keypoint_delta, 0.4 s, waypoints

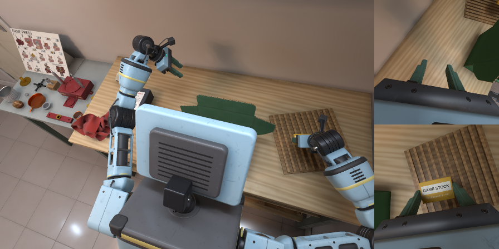R 355 925 382, 2 90 44, 100 0 -5, 74. L -153 782 701, 55 83 2, 4 0 -100, 46. Base. Camera 1034, -13 87 47, 99 15 0

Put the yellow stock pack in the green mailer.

R354482475518499507500500490 L500501500
